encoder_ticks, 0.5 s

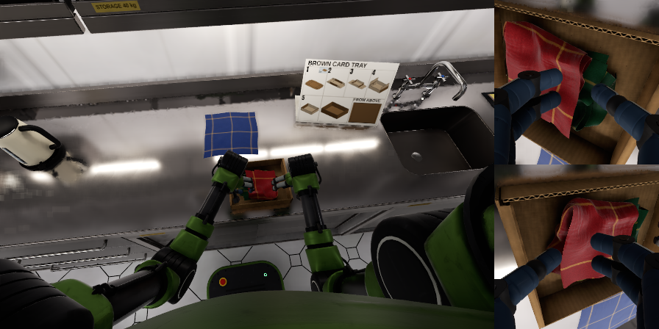R joints 1 -10 108 -15 -89 -90, 437 -198 88, 15 41 -90, -6 91 41, 26, tips 0 -22 145, 12 21 147, -12 21 147. L joints -34 8 88 -12 -103 -55, 447 -53 79, 4 -44 -90, -4 90 -44, 26, tips 0 22 145, 12 -21 147, -12 -21 147. Torso joints 840. Base. Camera 98 -11 928, 48 -7 -88, -15 -99 0
2056,1935,3279,1872,1039,1027,26,0,-22,145,12,21,147,-12,21,147,1666,2133,3050,1912,878,1419,26,0,22,145,12,-21,147,-12,-21,147,840,0,0,2048

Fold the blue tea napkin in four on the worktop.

2046,1950,3284,1859,1017,991,36,0,-27,145,12,26,147,-12,26,147,1671,2145,3057,1892,858,1369,36,0,27,145,12,-26,147,-12,-26,147,840,0,0,2048
